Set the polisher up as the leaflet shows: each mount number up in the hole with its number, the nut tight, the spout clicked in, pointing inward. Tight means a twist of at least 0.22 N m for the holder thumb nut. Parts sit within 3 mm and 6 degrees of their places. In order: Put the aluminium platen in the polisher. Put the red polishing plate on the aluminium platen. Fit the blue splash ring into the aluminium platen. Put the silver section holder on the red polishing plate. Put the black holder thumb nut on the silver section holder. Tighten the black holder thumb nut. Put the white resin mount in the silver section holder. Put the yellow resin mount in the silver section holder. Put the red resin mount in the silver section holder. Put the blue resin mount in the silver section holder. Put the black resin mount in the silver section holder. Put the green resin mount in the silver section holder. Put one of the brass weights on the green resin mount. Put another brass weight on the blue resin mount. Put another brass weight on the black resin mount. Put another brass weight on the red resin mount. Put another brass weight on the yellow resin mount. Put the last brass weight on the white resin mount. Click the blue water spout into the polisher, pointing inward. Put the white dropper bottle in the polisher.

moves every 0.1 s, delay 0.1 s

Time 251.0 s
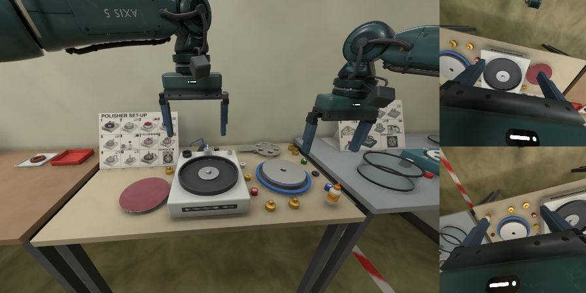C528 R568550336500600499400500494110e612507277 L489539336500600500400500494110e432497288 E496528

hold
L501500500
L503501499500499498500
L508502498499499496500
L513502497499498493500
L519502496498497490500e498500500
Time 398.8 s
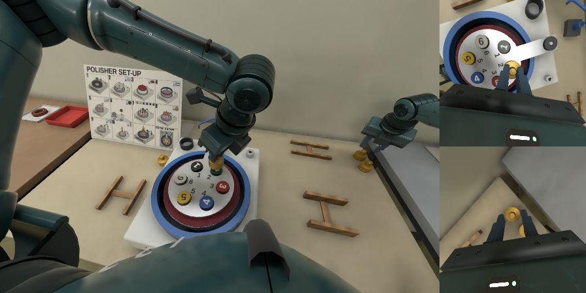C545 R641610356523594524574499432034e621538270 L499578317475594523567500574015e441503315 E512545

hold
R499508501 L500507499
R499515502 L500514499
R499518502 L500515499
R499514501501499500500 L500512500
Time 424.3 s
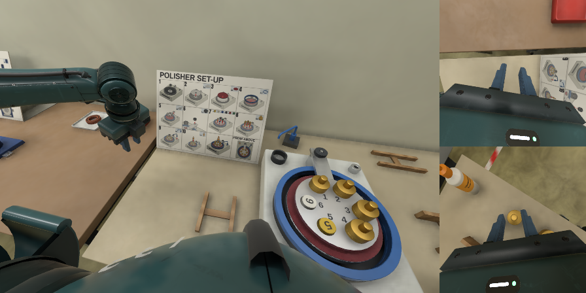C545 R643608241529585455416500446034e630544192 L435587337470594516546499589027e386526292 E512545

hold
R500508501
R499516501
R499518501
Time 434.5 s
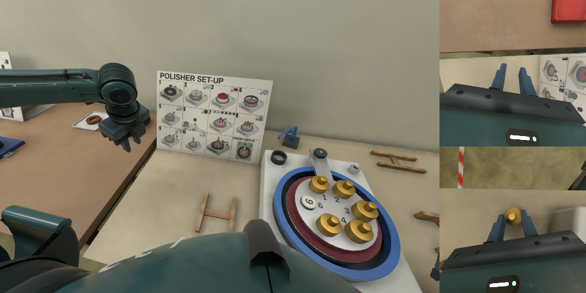C545 R618616245502585447400500495029e635543207 L435587337470594516546499589027e386526292 E512545

hold
hold
hold
R500498500
R500490500
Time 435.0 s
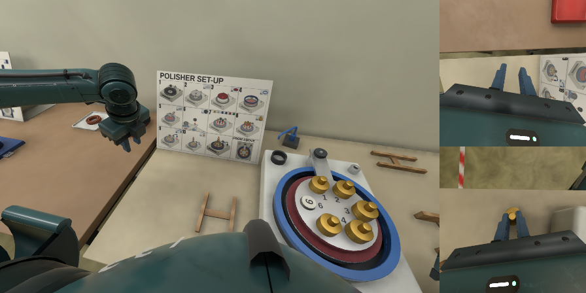C545 R618616245503584447400500495015e635543207 L435587337470594516546499589027e386526292 E512545

R499479501
R493467509
R486459519
R480457526
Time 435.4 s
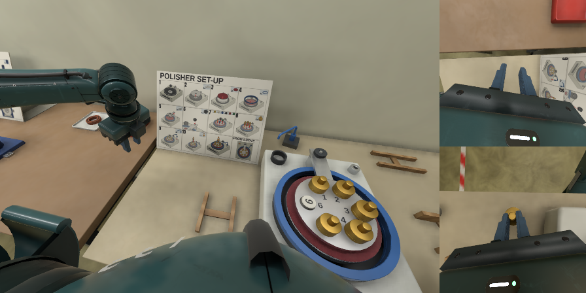C545 R616606248502585447400500495015e634543206 L435587337470594516546499589027e386526293 E512545

R476458529500499500500
R473461530500494500500
R472465530500489500500
R472468530499485500500
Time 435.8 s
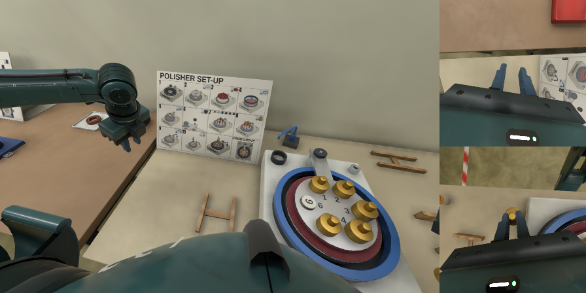C545 R605589260506585447401500489015e636538220 L435587337470594516546499589027e386526292 E512545

R471469530499482501500e491471552
R469472531500481501500e485463551
R467474531501481500500e477455549
R466477531500481500500e470452547
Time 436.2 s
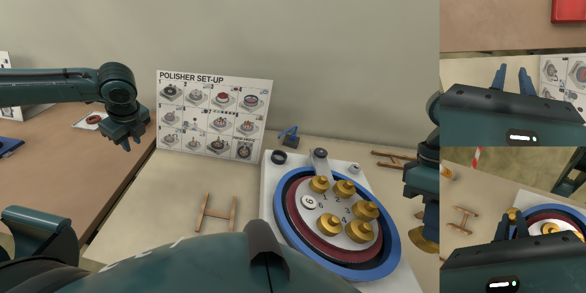C545 R593576273519585450407500464015e633525241 L435587337470594516546499589027e386526292 E512545

R464479530500480500500e466458544
R462482530500480500500e461464542
R460486530500481500500e459471539
R457492529500481500500e457479538
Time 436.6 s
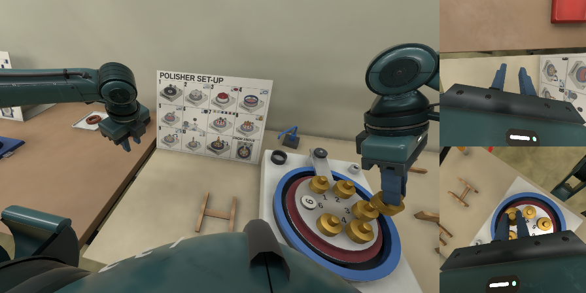C545 R577568286533584458421500439015e619508261 L435587337470594516546499589027e386526292 E512545

R456498526501480500500e454480534
R457509519501480501500e456487530
R460519511500481501500e462498528
R474526500500484500500e476507521
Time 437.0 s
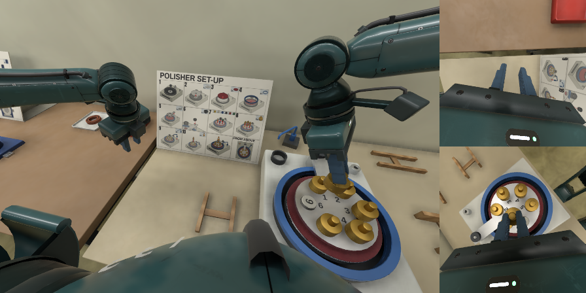C545 R559569295543585469441500419015e599499275 L435587337470594516546499589027e386526292 E512545

R488525493500487500500e490508512
R498516492e499506505
R500506496500498501500e501502501
hold
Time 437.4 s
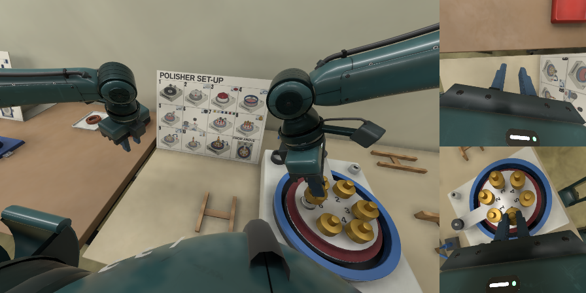C545 R554578293547585476454500411015e592502282 L435587337470594516546499589027e386526292 E512545

hold
hold
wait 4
R500506500500500499500
R500513500
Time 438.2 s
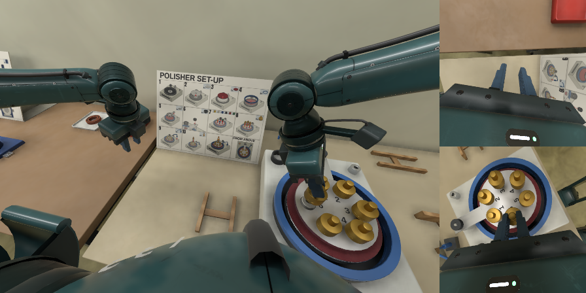C545 R554578293547585476454500411015e593502282 L435587337470594516546499589027e386526292 E512545

R500515500500500499500
R500511500
R500507500
R500505500500500500512
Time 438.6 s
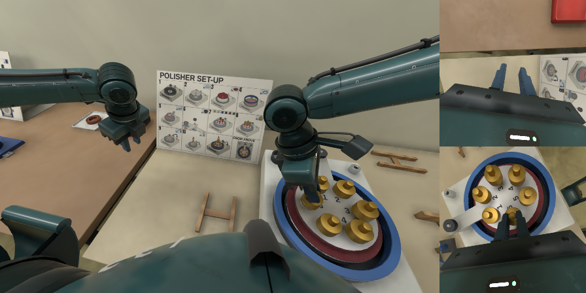C545 R554584293548584476454500411015e592505284 L435587337470594516546499589027e386526292 E512545

hold
hold
hold
R500498500
R500488500
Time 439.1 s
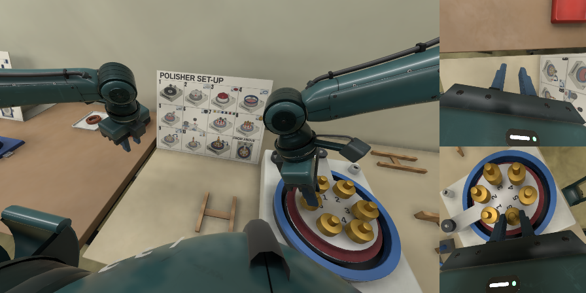C545 R554585293548584476454500411027e592505284 L435587337470594516546499589027e386526292 E512545

R500479504501499500503
R500480522501492501500
R500487542501485503500e494498502
R502495555501482504500e493504506
